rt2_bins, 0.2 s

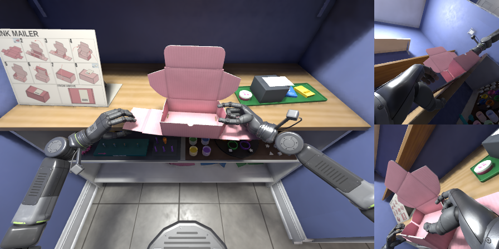R 509 -126 919, 10 99 -8, 100 -10 2, 39, tips 24 9 125, 19 84 126, 6 43 73, -10 40 65, -21 39 58. L 493 221 868, 50 -73 -46, -18 43 -88, 53, tips 15 -13 124, 21 -80 125, 4 -81 125, -13 -82 122, -28 -83 109. Base. Head 0 40. Camera 151 0 1268, 66 0 -75, 0 -100 0

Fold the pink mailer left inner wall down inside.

0 128 128 128 128 128 128 142 128 128 128 128 128 128 128 128 128 128 128 128 128 128 128 129 126 148 132 130 122 114 128 128 128 128 128 128 128 128 128 128 128 128 128 128 128 128 128 128 128 128
